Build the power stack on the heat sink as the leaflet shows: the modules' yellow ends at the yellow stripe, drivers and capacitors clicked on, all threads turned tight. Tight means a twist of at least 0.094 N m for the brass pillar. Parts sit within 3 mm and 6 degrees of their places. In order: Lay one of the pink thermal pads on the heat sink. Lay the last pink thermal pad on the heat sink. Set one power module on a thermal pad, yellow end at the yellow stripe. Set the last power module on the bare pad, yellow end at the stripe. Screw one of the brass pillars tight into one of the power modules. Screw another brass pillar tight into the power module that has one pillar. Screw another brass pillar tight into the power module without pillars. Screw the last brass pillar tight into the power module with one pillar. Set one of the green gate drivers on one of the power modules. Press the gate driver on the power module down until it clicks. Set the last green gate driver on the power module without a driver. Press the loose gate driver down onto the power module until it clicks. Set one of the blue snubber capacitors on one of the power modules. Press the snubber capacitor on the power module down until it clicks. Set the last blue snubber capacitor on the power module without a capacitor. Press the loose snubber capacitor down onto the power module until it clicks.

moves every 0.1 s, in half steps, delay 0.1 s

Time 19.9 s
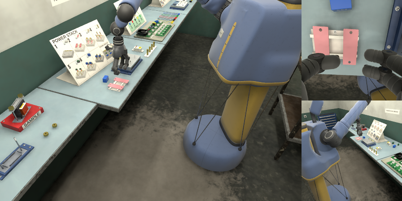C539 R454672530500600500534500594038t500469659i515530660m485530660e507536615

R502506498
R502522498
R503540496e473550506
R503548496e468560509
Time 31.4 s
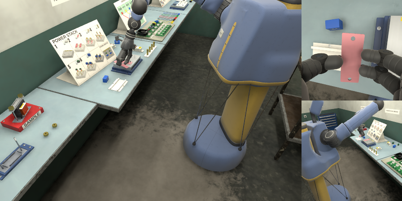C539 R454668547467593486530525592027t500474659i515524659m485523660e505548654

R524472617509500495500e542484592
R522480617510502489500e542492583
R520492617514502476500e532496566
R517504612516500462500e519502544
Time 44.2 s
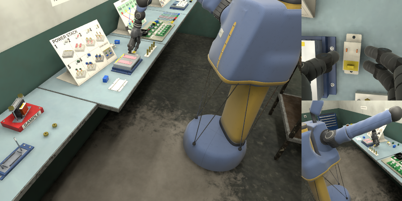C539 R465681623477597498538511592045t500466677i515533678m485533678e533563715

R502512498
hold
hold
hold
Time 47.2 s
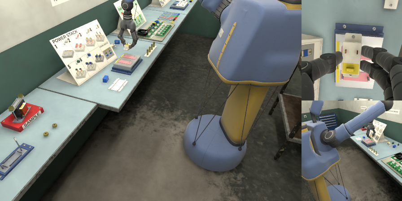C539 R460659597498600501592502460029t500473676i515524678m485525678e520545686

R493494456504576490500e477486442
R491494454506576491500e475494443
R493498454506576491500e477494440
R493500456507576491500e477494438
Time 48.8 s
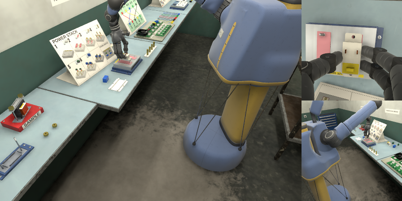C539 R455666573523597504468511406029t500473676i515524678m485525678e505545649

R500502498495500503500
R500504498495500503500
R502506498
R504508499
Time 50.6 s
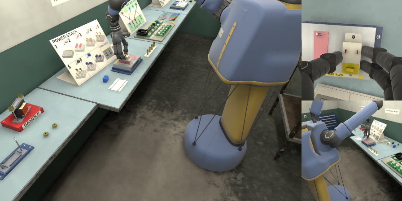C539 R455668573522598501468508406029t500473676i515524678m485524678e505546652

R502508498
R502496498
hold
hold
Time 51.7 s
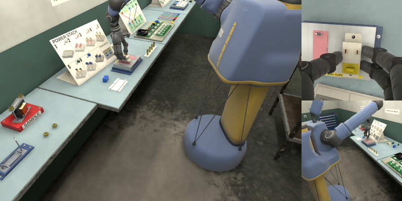C539 R455668573522598501468508406029t500473676i515524678m485524678e505547652

R502504498
R502506498
R502496498
hold
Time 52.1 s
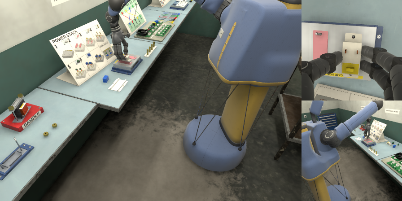C539 R455669573522598501468508406029t500473676i515524678m485524678e505547652

hold
hold
hold
hold
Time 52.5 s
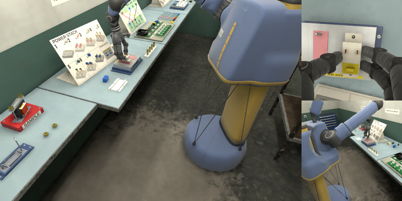C539 R455669573522598501468508406029t500473676i515524678m485524678e505547652

hold
R502494498
R502490498
R502492498
R502500498
R502508498
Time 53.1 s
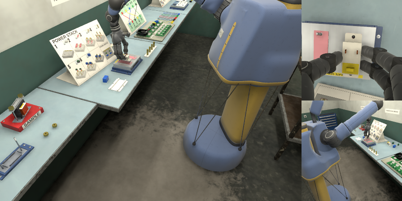C539 R455668573522598501468508406029t500473676i515524678m485524678e505547652

R502508498
R500508498
R500508498
R502508498
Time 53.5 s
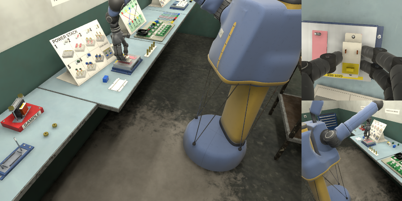C539 R455670573522598501468509406029t500473676i515524678m485524678e504548652

R502508498
R502506498
R500506498
R500504498
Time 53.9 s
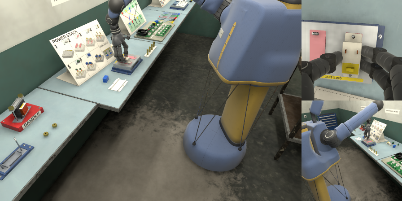C539 R455672573522598501468509406029t500473676i515524678m485524678e503550652

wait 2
Rt500512497i500490497m500489497
Rt500503499i500498499m500497499
R502498498t500499500i500501500m500501500
R502496498t500498500i500502500m500503500
R502494500t500497500i500503500m500504500
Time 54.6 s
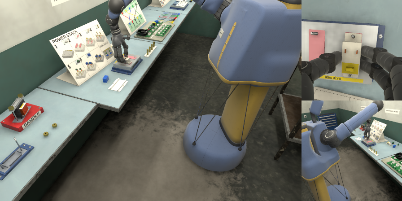C539 R455673573522598501468508406031t500472676i515525678m485525678e503550652

R502488498t500495500i500506500m500506500
R502472498t500495500i500506500m500506500
R502454502499498504500t500497500
R494444523496488514500e527462533
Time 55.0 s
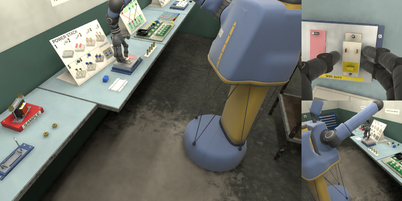C539 R455671573522598501468508406042t500467677i515531678m485531678e504549652

R485446546494474527500e543454563
R472460577494458540500e554458594
R464476598495444544500e557478614
R457488609500438536500e544512616
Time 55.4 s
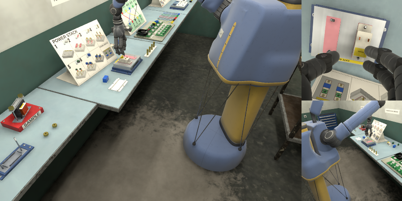C539 R451661582504600500484501401045t500466677i515533678m485533678e513540665

R452496612506438525500e531530598
R450502610512438514500e520542578
R450506610515438508500
R453510608516438502500e511530546
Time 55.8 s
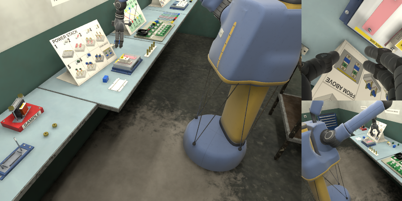C539 R440660605485599500528504404045t500466677i515533678m485533678e521543686

R453512608516438499500e504536539
R451520608518440491500
R451528608517440480500
R453534596515444470500
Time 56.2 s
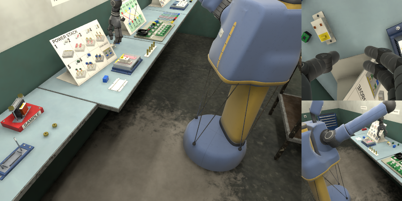C539 R430664629486599504567512427045t500466677i515533678m485533678e522549694

R458542585513452468500e443520422
R471544554510468477500e452522434
R488538524506484489500e470522461
R501522506
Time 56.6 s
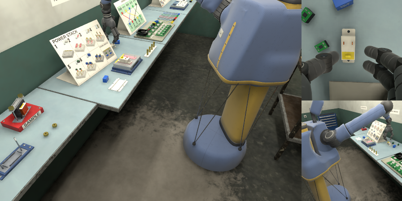C539 R422672647504599510589501454045t500466677i515533678m485533678e514552682

hold
hold
hold
hold
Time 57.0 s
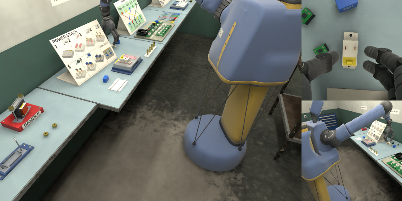C539 R422675648506599511590500456045t500466677i515533678m485533678e513553681

hold
R500498498
hold
hold
hold
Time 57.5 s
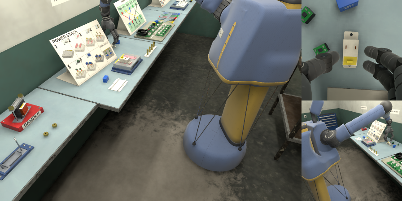C539 R421676648506599511590500456045t500466677i515533678m485533678e512554680

R500510498
R500526500500498500500
R500534500
R500528500
R502522498500500502500
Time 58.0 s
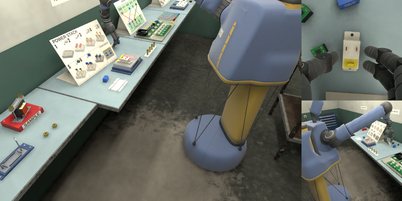C539 R421681648506599511590499457045t500466677i515533678m485533678e511556680

R504520499e493530509
R504512499e493528507
hold
hold
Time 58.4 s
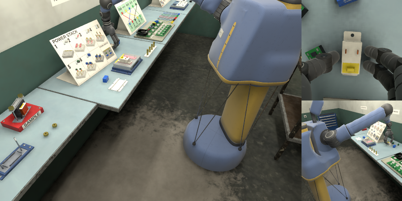C539 R421685648505599511590500457045t500466677i515533678m485533678e510560682

hold
R502496498
hold
R502496500
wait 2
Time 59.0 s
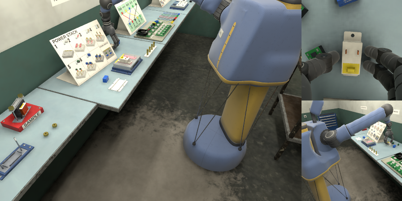C539 R421685648505599511590500457045t500466677i515533678m485533678e510561682

hold
Rt500505500i500495500m500495500
hold
Rt500505500i500495500m500495500
Rt500505500i500495500m500495500
Rt500505500i500495500m500495500
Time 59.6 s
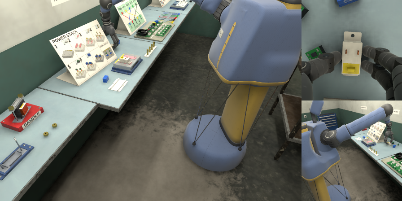C539 R421685648505599511590500457036t500470676i515528678m485529678e510560682

Rt500499500i500495500m500495500
Rt500503499i500498499m500497499
Rt500511496i500493497m500493497
Rt500519494i500488496m500488496
Rt500521492i500486495m500486495
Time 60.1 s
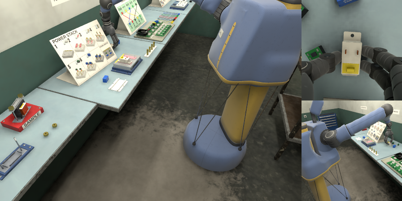C539 R421685648505599511590500457030t500472676i515525678m485525678e510560682

R505484497500502502500t500519493
R509466493499504504500t500519493i500485495
R528448476498514510500m500485495
R554440450495530521500
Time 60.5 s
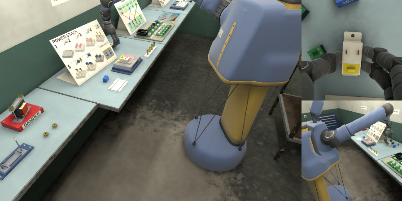C539 R422681647503599511589502455028t500474676i515525678m485525678e512559683

R576440427490546527500e556482580
R586446416487554528500e552490571
R585454408487560520500e533496546
R582462404484564510500e515502521
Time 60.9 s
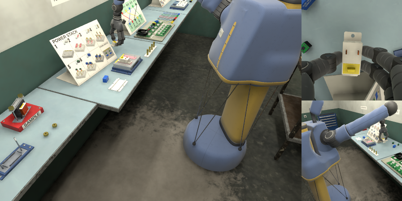C539 R437670632487599506568513428028t500474676i515525678m485525678e523554698

R576464401481568503500e502498500
R572468402482572497500
R566470403483574491500
R557478406485574481500e473492455
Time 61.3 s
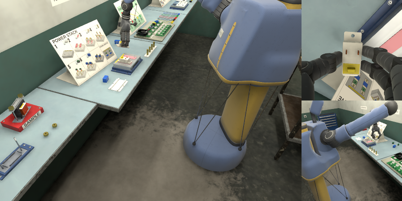C539 R452664612485599501524505403028t500474676i515525678m485525678e524553699

R546486412488570474500e468478434
R533496422493564465500e461488427
R522510439497552465500e457514439
R510526463498532475500e463530462
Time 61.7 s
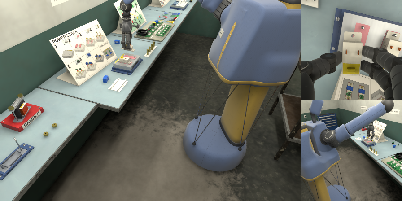C539 R461662595504600497476498403028t500474676i515525678m485525678e518549687

R505528483498514488500
R503516494499504496500
R505502497
hold
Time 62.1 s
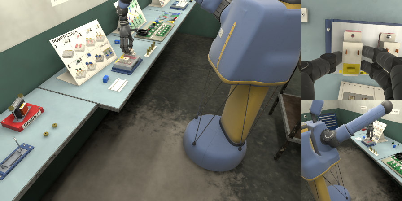C539 R462667592512599496467500406028t500474676i515525678m485525678e513553682

hold
hold
hold
R502500498
R504504499498500502500
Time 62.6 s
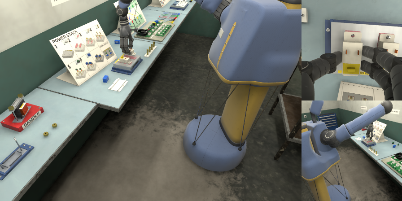C539 R462667592512599496467500406028t500474676i515525678m485525678e513553682

R504508499
R502508498
R500506498
R500506498
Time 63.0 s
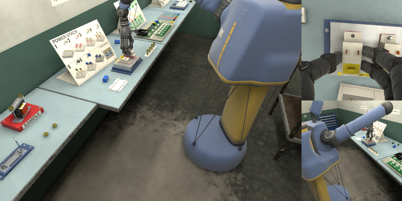C539 R462669592511599495467499406028t500474676i515525678m485525678e513555683

R502508498
R502496498
hold
R502490498
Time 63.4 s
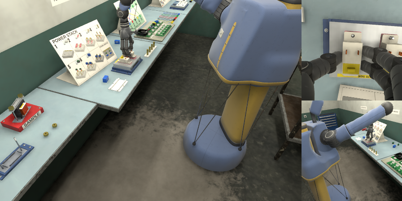C539 R462670592511599495467499406028t500474676i515525678m485525678e513556683

hold
hold
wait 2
R500494498
R500490498
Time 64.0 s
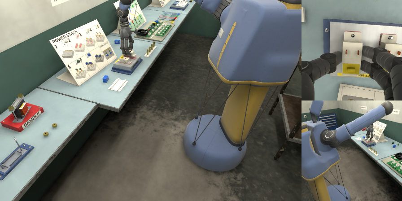C539 R462670592511599495467499406028t500474676i515525678m485525678e513556683

R502488498
hold
R502496500
R502502500
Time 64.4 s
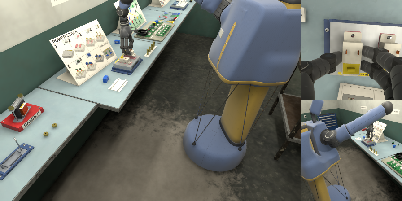C539 R462669592511599495467499406028t500474676i515525678m485525678e513555683

R502506498
R502508498
R500508498
R500508498
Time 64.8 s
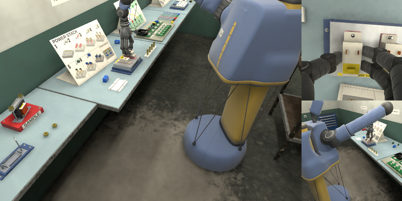C539 R462670592511599495467499406028t500474676i515525678m485525678e513556684

R502506498
R502506498
R502506498
R502506498
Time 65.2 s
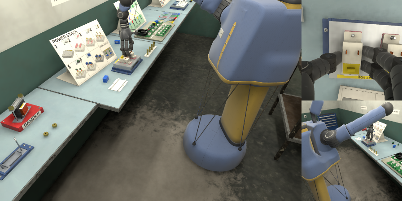C539 R462672592511599495467499406028t500474676i515525677m485525678e512557684

R502504498500500500500
hold
hold
Rt500513496i500490497m500490497
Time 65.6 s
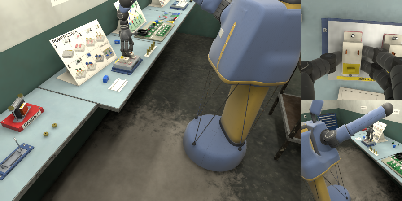C539 R462674592511599495467499406030t500473676i515526678m485525678e512558684

Rt500504499i500497499m500497499
R500496498t500499500i500501500m500501500
R500494498t500498500i500502500m500502500
R502492498t500497500i500503500m500503500
R502486498t500497500i500503500m500503500
R502472498
R504458501500498500500i500502500m500502500e508480499
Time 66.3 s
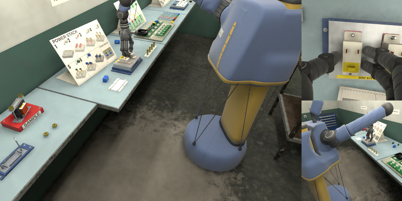C539 R462673592511599495467499406036t500470676i515528678m485528678e512558684

R515454508499486504500t500499500m500502500e519470509
R525458518499468508500t500499500i500501500
R542466531498448512500i500501500
R552474541498432514500
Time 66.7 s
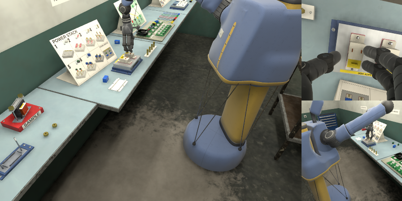C539 R465663595508600495482497402040t500468676i515530678m485531678e516552686

R557484547498424512500e548482558
R557488547500420510500e546484554
R558494546501420508500e545488550
R558500546503420507500e543496551
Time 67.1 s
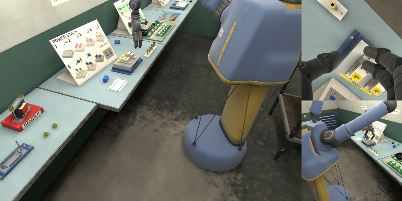C539 R476661605501600497536497407040t500468677i515531678m485531678e526547698

R559504548503420505500e541500549
R557510547504422503500e539506549
R556520545502426500500e534512542
R547530538502434498500
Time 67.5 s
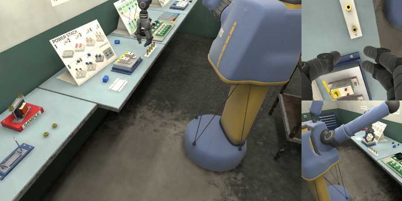C539 R488663615499600499581500441040t500468677i515531678m485531678e536546708

R532536525502456498500
R519538511502478498500
R506522501
R502506498
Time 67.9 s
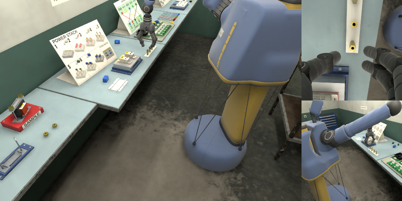C539 R494671620500600500594500466040t500468677i515531678m485531678e538550713

hold
hold
Rt500508500i500492500m500492500
Rt500503500i500498500m500498500
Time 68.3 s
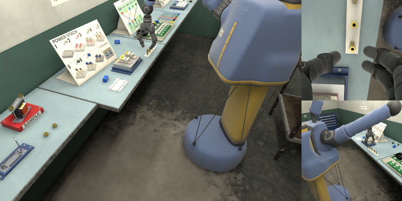C539 R494671620500600500594500465040t500468677i515531678m485531678e538551713

Rt500514496i500490497m500490497
Rt500505500i500495500m500495500
Ri500497501m500497501
Rt500500502i500499502m500498502
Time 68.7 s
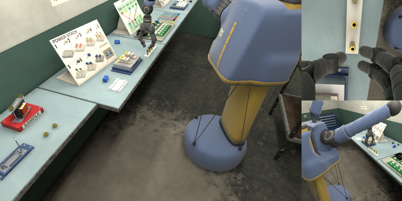C539 R494671620500600500594500465021t500479675i515522677m485522677e538551713

Rt500504499i500497499m500497499
Rt500517493i500487495m500487495
R502502498t500504499i500496499m500496499
R502512498t500509497i500492498m500492498
R502522498t500490504i500505503m500505503
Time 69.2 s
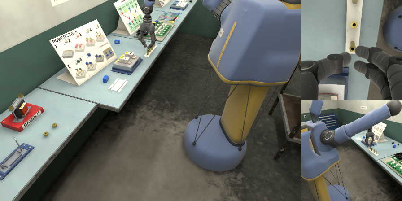C539 R494671620500600500594500465003t500489673i515515675m485514675e538551713

R502524500500498500500
R502520498t500491503
R504518499e496508499
R502512498e496504497
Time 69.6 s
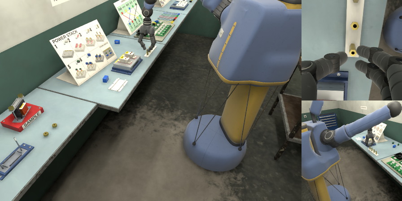C539 R494676620500600500594500466016t500480676i515519678m485518678e536554713

Re500506502
R502498498
hold
hold
